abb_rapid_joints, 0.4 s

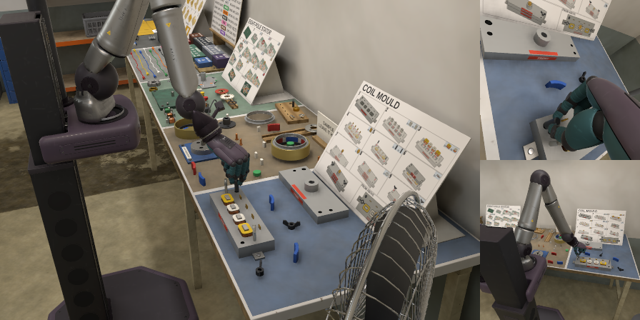R joints 24 34 -22 130 -26 -21 34, 366 -268 65, 0 2 -100, 71 -70 -1, 0, tips 16 36 124, 17 57 125, 7 45 62, -10 43 56, -22 42 51. Torso joints 695. Base. Camera 46 -1335 706, 26 85 -46, 95 -32 -4
MoveAbsJ [23.8,34.1,-21.7,129.9,-25.5,-20.8,33.8], vmax, fine, tool0;
g_MoveTo 0.5;
Set_thumb [16.2,35.7,124.2];
Set_index [17.0,57.0,125.4];
Set_middle [6.8,45.4,62.4];
Set_ring [-10.2,42.6,55.9];
Set_little [-22.2,42.0,51.0];
Set_torso [694.6];
Set_base [0.0,0.0,0.0];

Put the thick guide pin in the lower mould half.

MoveAbsJ [23.8,34.4,-21.9,130.2,-25.3,-21.3,33.7], vmax, fine, tool0;
g_MoveTo 0.0;
Set_thumb [19.2,51.5,119.0];
Set_index [18.9,40.6,118.9];
Set_middle [6.8,45.4,62.3];
Set_ring [-10.4,42.8,55.9];
Set_little [-21.8,42.0,51.0];
